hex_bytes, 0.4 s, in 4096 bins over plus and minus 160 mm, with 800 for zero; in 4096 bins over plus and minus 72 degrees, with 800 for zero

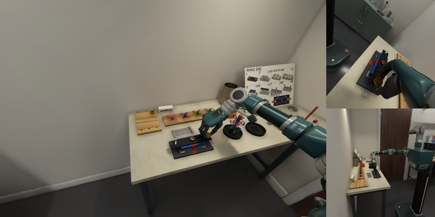R 225 478 402, -3 100 1, -98 -2 -21, 23, tips 13 28 124, 24 66 125, 6 66 125, -10 40 65, -21 39 59. Base. Head -11 38. Camera 552, 0 62 79, 100 0 0

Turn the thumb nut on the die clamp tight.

7FA8058047FC7FECB5EEC80D8367EE7FA7D47EE8017C97ED8018007E07FB7FF7DE800800800800800
